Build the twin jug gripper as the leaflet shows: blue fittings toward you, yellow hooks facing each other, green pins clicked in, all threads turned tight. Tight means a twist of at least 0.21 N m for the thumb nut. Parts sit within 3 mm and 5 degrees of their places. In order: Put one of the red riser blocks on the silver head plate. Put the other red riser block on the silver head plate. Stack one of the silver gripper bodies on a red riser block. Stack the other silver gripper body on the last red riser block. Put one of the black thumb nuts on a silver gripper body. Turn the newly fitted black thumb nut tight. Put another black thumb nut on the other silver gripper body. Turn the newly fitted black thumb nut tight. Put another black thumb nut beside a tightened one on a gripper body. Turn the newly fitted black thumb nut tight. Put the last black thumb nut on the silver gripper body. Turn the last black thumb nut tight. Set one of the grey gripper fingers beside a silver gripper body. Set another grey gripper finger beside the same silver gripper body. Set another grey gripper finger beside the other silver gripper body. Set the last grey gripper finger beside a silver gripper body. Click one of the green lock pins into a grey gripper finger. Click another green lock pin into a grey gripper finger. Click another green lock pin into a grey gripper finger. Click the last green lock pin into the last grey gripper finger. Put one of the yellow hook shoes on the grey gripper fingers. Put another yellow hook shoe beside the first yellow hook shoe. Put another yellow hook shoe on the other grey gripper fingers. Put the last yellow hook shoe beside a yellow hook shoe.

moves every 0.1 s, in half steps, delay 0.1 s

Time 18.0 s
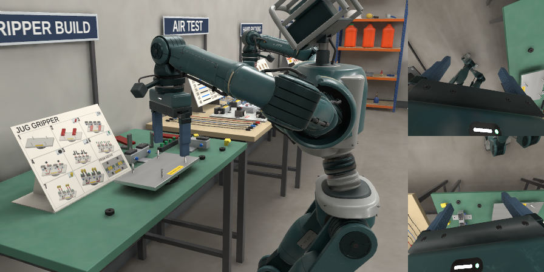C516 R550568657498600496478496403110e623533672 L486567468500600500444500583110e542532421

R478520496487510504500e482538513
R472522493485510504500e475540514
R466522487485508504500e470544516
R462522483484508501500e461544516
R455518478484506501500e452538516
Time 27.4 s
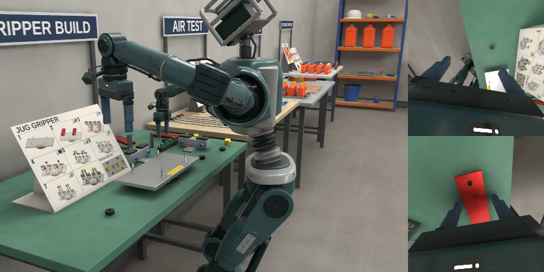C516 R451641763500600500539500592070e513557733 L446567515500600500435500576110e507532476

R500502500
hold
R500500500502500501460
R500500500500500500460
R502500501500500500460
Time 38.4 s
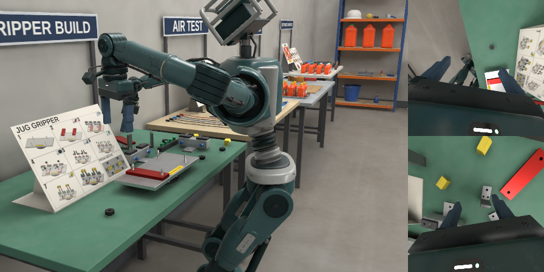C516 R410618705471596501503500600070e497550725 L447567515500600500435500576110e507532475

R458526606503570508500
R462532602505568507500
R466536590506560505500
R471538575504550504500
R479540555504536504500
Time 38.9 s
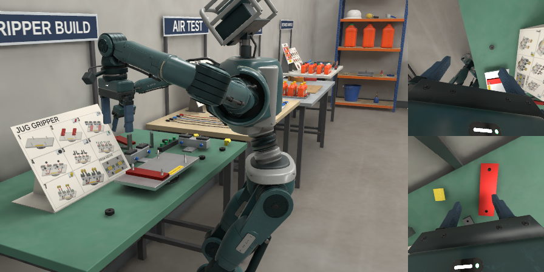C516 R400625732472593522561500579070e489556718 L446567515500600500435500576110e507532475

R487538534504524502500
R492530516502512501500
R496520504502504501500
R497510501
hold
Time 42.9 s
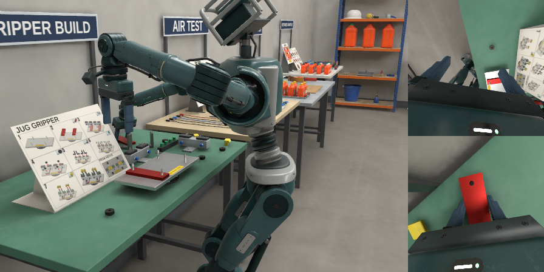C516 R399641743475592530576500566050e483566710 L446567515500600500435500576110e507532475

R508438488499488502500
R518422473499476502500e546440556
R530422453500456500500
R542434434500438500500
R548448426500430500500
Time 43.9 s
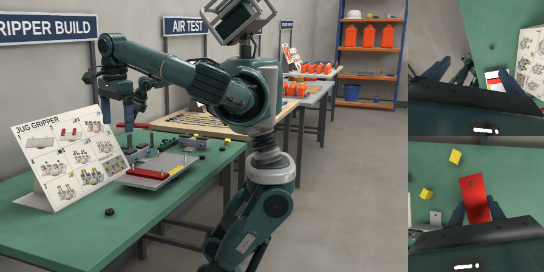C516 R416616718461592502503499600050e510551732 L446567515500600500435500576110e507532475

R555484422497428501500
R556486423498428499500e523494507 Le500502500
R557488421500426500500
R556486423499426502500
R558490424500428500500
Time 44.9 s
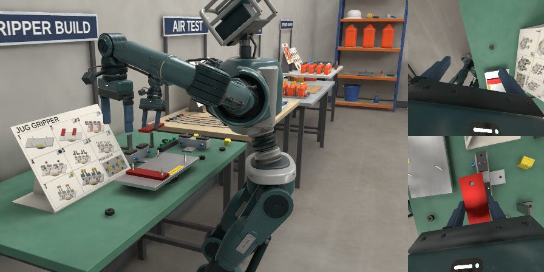C516 R446611677489592463404499527050e518551735 L446567515500600500435500576110e507532476

R559500431500430500500e464494487
R559500431500430500500e459496484
R560504434500430500500e453500478
R559504436498430499500e448496474
R556506437500430500500
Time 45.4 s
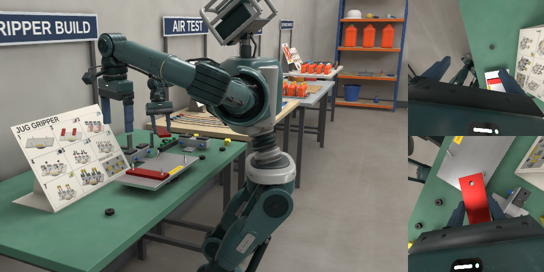C516 R462611659515592464407500462050e508551731 L446567515500600500435500576110e507532475

R556508438500432500500
R550512445500440500500
R543516454498448499500
R531518464498458499500
R525518472500470500500
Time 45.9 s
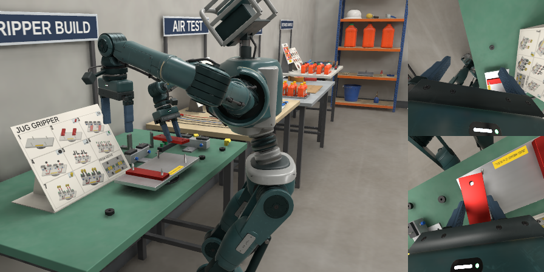C516 R476615644533592478444500417050e493552721 L446567515500600500435500576110e507532476

R515516483499482502500
R506512492499490502500
R502506496
hold
hold
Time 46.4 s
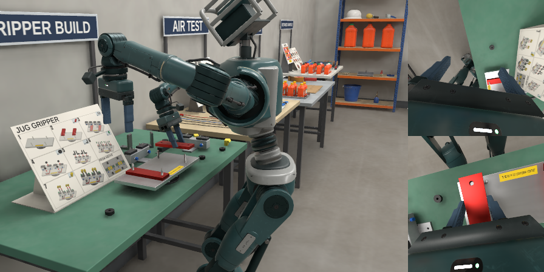C516 R479619639535592484459500409050e487554717 L446567515500600500435500576110e507532476

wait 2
R495500488
R489502472502502501500
R487504464
R486506466501500503500e471496468
R491510478501500503500
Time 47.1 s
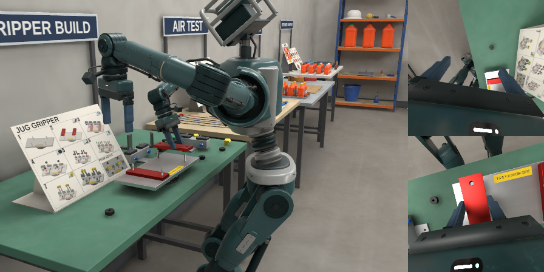C516 R477619634535592484458501409050e483554713 L446567515500600500435500576110e507532476

R496512489
R499512497
R500510500
R500508500
R500508500
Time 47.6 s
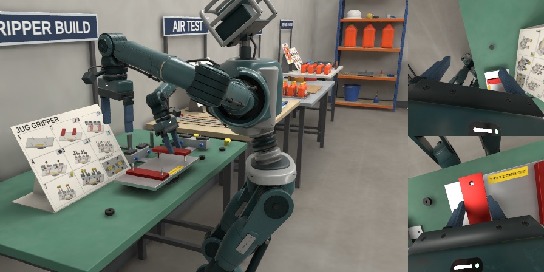C516 R476622631534593485458500409050e481555710 L446567515500600500435500576110e507532476

hold
hold
hold
R500508500
R500518500
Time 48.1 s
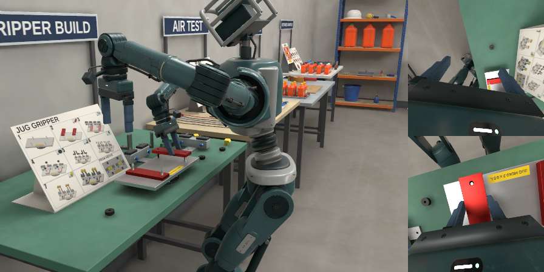C516 R476624631534593485458500409050e481556710 L446567515500600500435500576110e507532476

R500524500
R499524502
R499520502
R500516500
R500510500
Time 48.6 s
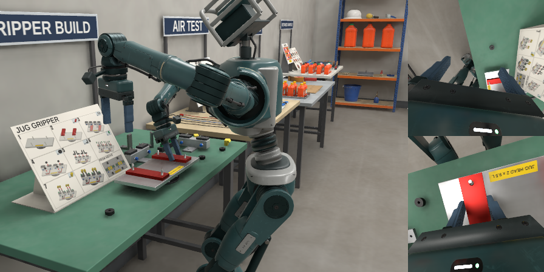C516 R476630632534593485458500409050e480559709 L446567515500600500435500576110e507532476

R500506500
hold
R500502500
hold
hold
R500502500498500499512
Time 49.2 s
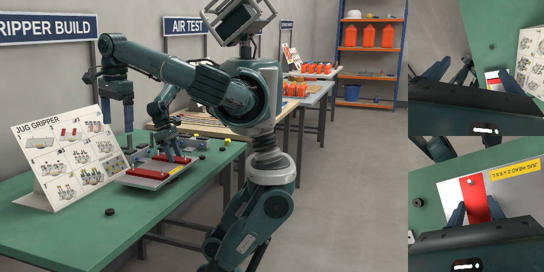C516 R476631631534593485458501409050e480559709 L447567515500600500435500576110e507532476

hold
hold
hold
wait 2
R500482500
R499462502500502500500
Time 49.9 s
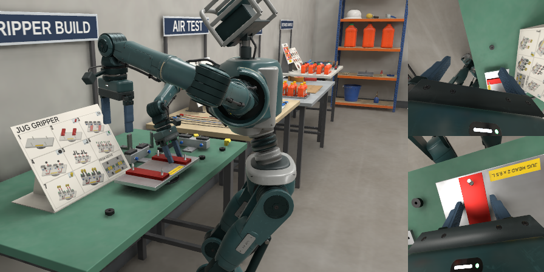C516 R476632631534593484458500409062e481560709 L446567515500600500435500576110e507532476

R487442507501512503500
R473436518504526504500
R451450531507546508500e529462532
R433474545510562512500e534470535
R422488553514570512500e531478531
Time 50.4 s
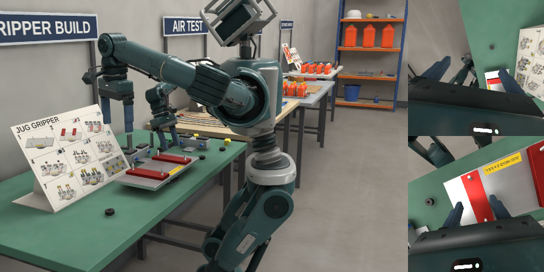C516 R470618635527594481441500419062e485552714 L446567515500600500435500576110e507532476

R421496554517572511500e524484523
R421500554518572509500e515486514
R423502555517572506500e508486506
R425502556518572504500
R429506556519570503500
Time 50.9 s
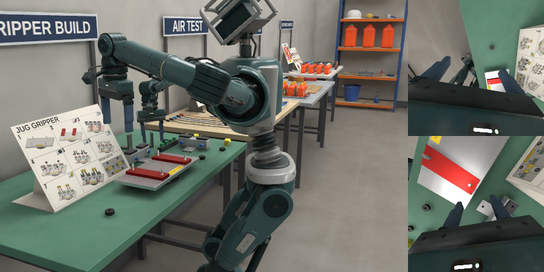C516 R452617648507598483406501466062e490548719 L446567515500600500435500576110e507532475

R436508551518564500500
R445510544516556499500
R455512536512544499500
R466512528510534498500
R479512519507522499500
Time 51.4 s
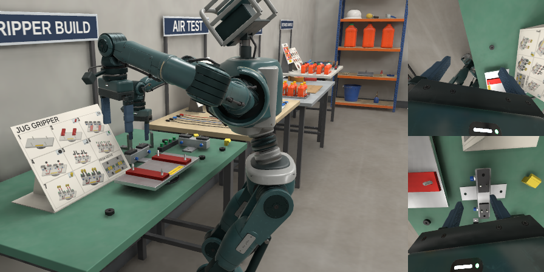C516 R434619663499600497404500527062e487547716 L446567515500600500435500576110e507532476

R488510510504512500500
R496508504500506500500
R497504501500502500500
R500500500
hold
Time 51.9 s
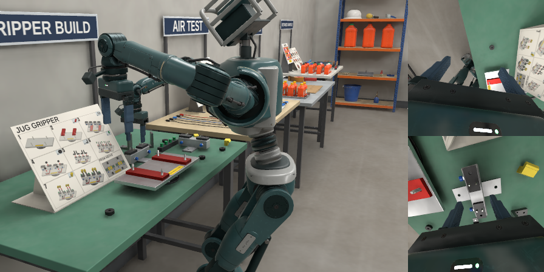C516 R431621666500600500408500539062e485548715 L446567515500600500435500576110e507532476

hold
hold
R500512504
R500526509500498500500
R503542508
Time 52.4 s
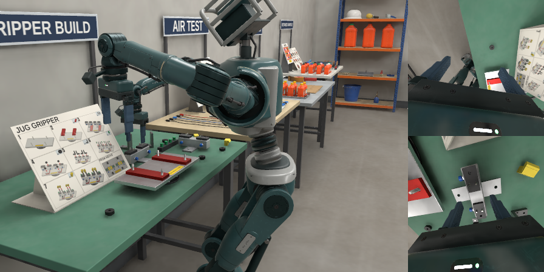C516 R431623666500600500408500538062e485548715 L446567515500600500435500576110e507532476

R501548503
R500548500
R500542500
R500536500
R500528500
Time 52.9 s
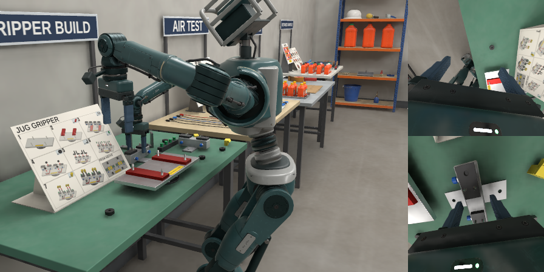C516 R431634667500600500407500537062e484553714 L446567515500600500435500576110e507532476

R500518500
R500510500
hold
R500502500
R500500500500500500460
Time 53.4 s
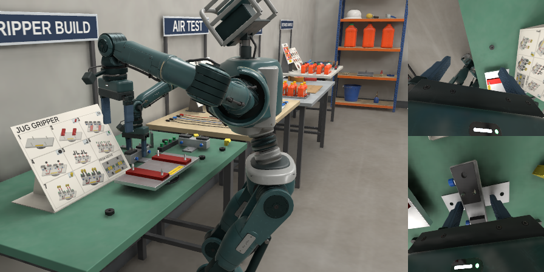C516 R431638667500600500407500537062e484556713 L446567515500600500435500576110e507532476

R500500500500500500460
R500500500500500500460
R500500500500500500460
R500500500500500500460
hold
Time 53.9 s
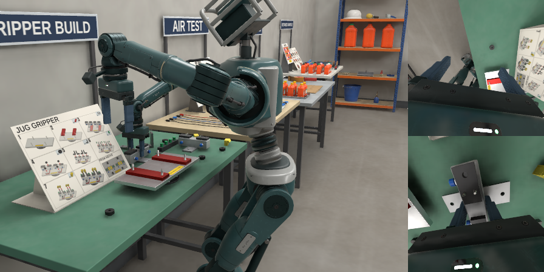C516 R431638667500600500407500537040e484556713 L447567515500600500435500576110e507532476

hold
hold
R500484500e498484499
R501464498e503476504
R508436488
R521414479
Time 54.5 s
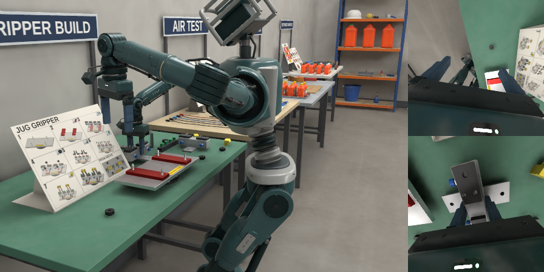C516 R431634667500600500407500537040e484553714 L446567515500600500435500576110e507532476

R536408464
R547416450500502500500
R551432434
R552444423
R548456412499502497500e471472463
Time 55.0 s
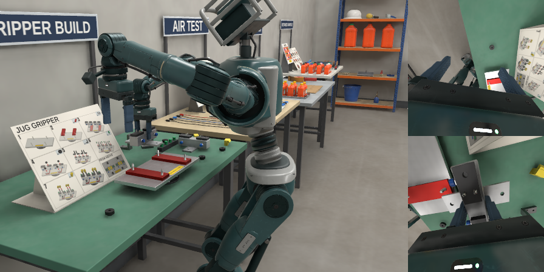C516 R442614654500600500408500539040e486544715 L446567515500600500435500576110e507532475

R541464404e462474450
R532474400e455484437
R525484396500502500500e454488428
R513494397e454492419
R505500400498502499500e457502416
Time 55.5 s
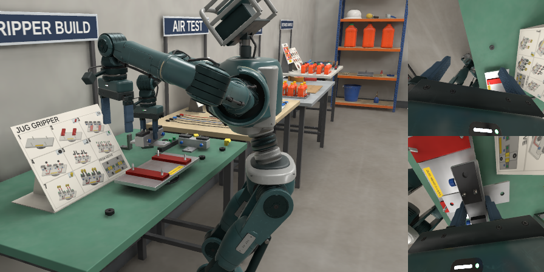C516 R451608628501600500409501541040e476539701 L446567515500600500435500576110e507532475

R498508410e465506422
R493516425
R490520444
R490520462
R492518480
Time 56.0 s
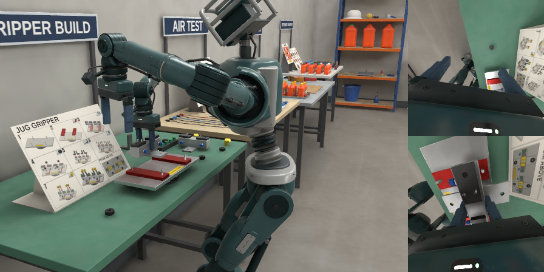C516 R450612608501600499409501541040e467541681 L446567515500600500435500576110e507532476

R496512491
R499504497
hold
R500496500500502500500
hold
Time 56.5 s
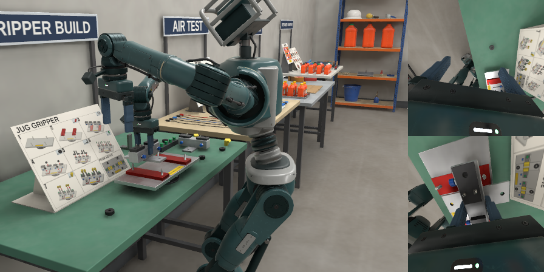C516 R449615605501600499409501541040e466544678 L446567515500600500435500576110e507532476

hold
hold
R504496488
R508496475499500502500
R512496459
R514498454501500503500
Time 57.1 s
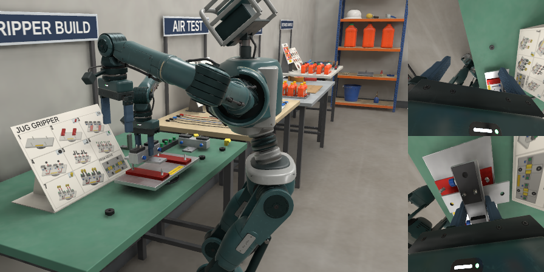C516 R450616602500600499409501542040e465544676 L446567515500600500435500576110e507532476

R513500457
R510502467
R505504480
R502506492499500502500
R501506498
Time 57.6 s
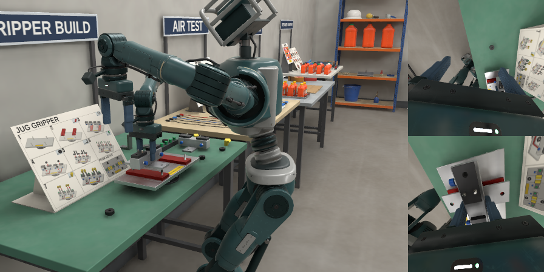C516 R452617593499600499409500542040e464545666 L446567515500600500435500576110e507532476

R500504500
R500506500
R500506500
hold
hold
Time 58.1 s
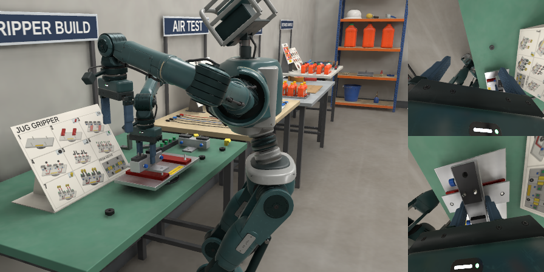C516 R452620593499600499409499542040e464546666 L446567515500600500435500576110e507532476

hold
R500504500
R500514500
R502516501
R502510501
R502506501
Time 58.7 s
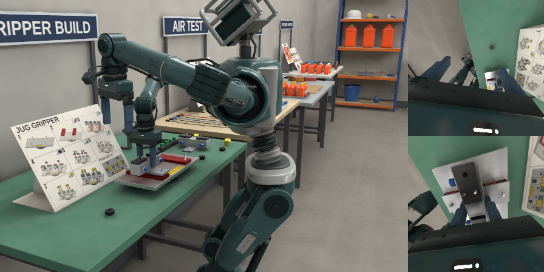C516 R452623593499600499409499542040e463548666 L446567515500600500435500576110e507532476

R500504500
hold
hold
R502506501499500497512
hold
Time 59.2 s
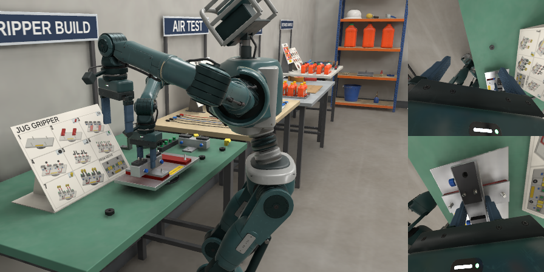C516 R452624593498600500409498542040e463548665 L447567515500600500435500576110e507532475

hold
hold
R500500500
hold
hold
R500482500
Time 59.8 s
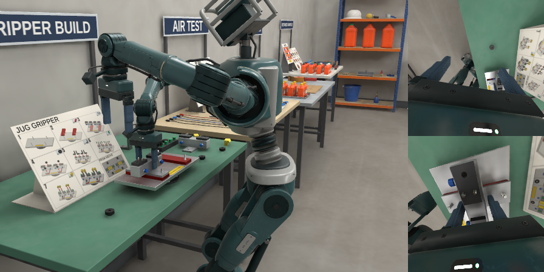C516 R452625593499600499409499542052e463549665 L446567515500600500435500576110e507532476

R500462500
R500434500
R500414500500500500508
R499398502
R498400513500504500500
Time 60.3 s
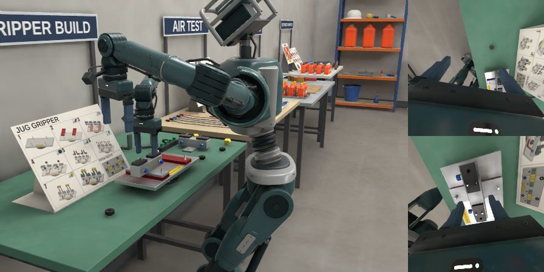C516 R452612593499600499409499542056e464542667 L446567515500600500435500576110e507532476

R493434550500516500500
R489474589501528498500e520474581
R490498609501536498500e525488598
R495506612500538500500e531498598
R501512610503538499500e537506599
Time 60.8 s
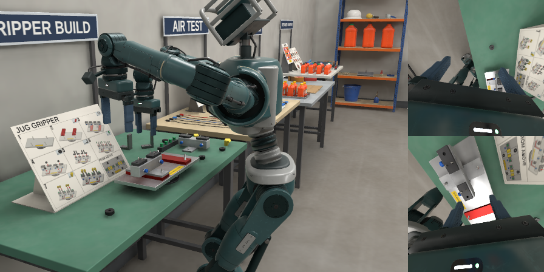C516 R451598609499600499418500558060e469534683 L446567515500600500435500576110e507532475

R506512608503538499500e544504591
R512512606501538498500e552502589
R514514606501538498500
R520516604503538499500
R523516601503538499500
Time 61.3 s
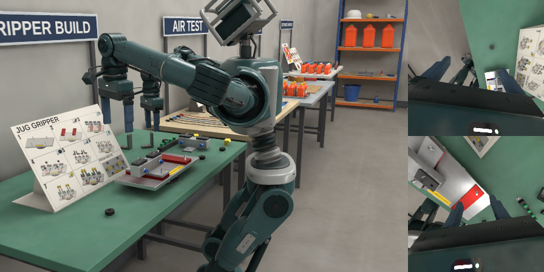C516 R453601641499600499447500585060e482535708 L446567515500600500435500576110e507532475

R528516601501538498500
R530518600501538498500
R535520600500538500500
R538520598500536500500
R542520595503536499500
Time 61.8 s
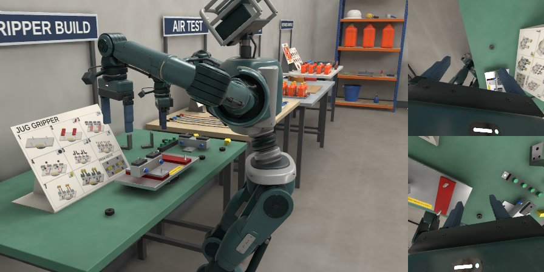C516 R460606665499600499476500597060e503541727 L446567515500600500435500576110e507532475

R546520595503538499500
R552522593501538498500
R555524590501538498500
R556526589501536498500
R559526583500536500500
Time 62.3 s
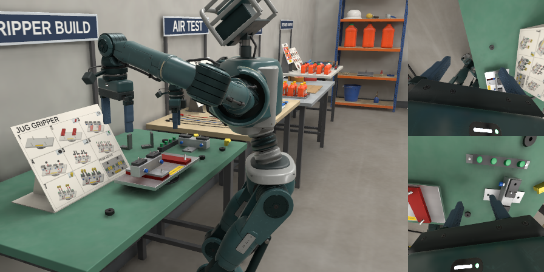C516 R475612693500600500514500599060e533550738 L446567515500600500435500576110e507532475

R557524573500532500500
R552524562503526499500e585530487
R541522547503520499500
R532520534500516500500
R521518521500510500500
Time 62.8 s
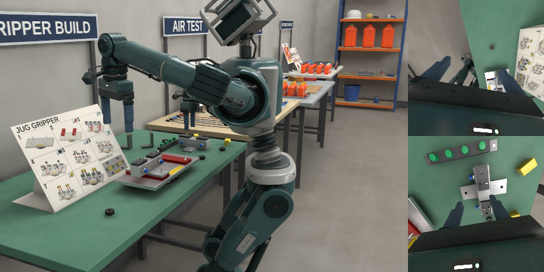C516 R489619710500600500538500592060e558558736 L446567515500600500435500576110e507532475

R513514511
R504508504501502498500
hold
hold
hold
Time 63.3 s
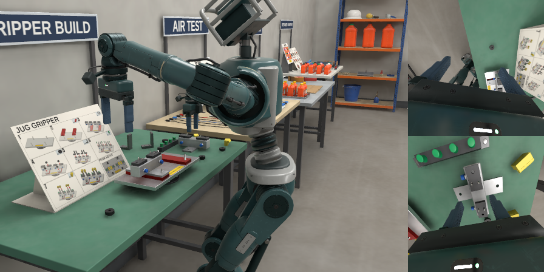C516 R491621712500600500542500591060e563559735 L446567515500600500435500576110e507532475

hold
R504510504
R509524509
R507540508
R503550504
R500550500
R500544500
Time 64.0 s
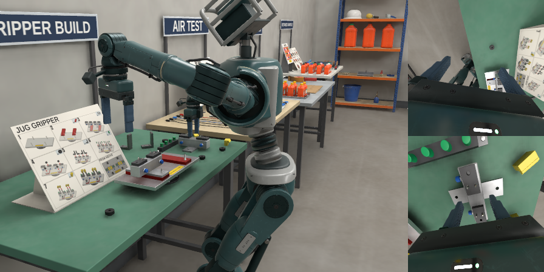C516 R492629713501600500541500591060e563558735 L447567515500600500435500576110e507532475

R500534500
R500526500
R500518500
R500512500
hold
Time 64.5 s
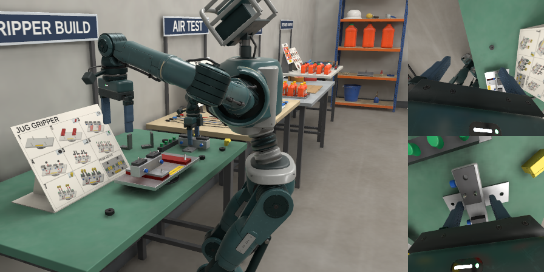C516 R492638713501600500541500591060e560557736 L446567515500600500435500576110e507532475

hold
R500500500499500502460
R500500500499500502460
R500500500500500500460
R500500500500500500460
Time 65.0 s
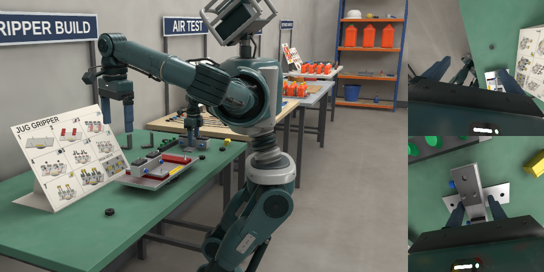C516 R492638713500600500541500591048e560557736 L446567515500600500435500576110e507532475

R500500500500500500460
hold
hold
hold
R498484499
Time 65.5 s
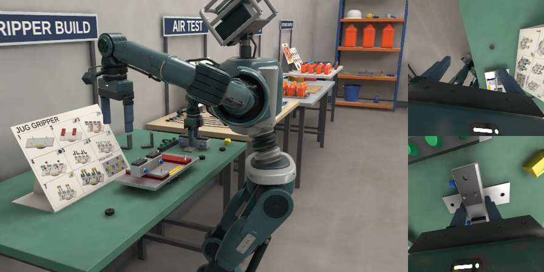C516 R492638713500600500541499591040e559557736 L446567515500600500435500576110e507532475

R496464496500498500500
R480440486500488500500
R465422471500476500500
R450424453499460502500
R439438438499450502500
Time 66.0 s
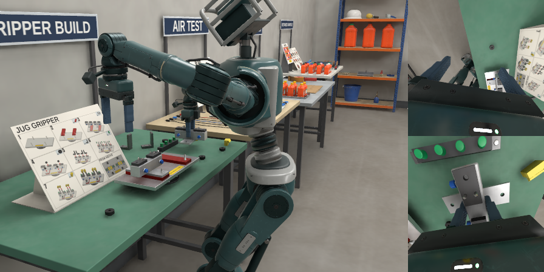C516 R487625709500600500530500595040e558557736 L446567515500600500435500576110e507532476

R437452426500442500500
R439460416500438500500
R447466409498436499500
R455472406497436501500e389466480
R464480402497434501500
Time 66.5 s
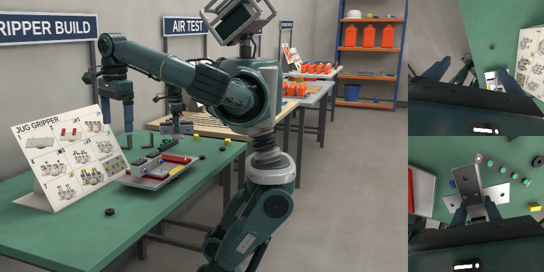C516 R473616690501600500480500598040e530551737 L446567515500600500435500576110e507532476

R471484398500434500500
R480490396500434500500
R488492398497438501500
R497496407498444499500
R503500419498454499500e429490449
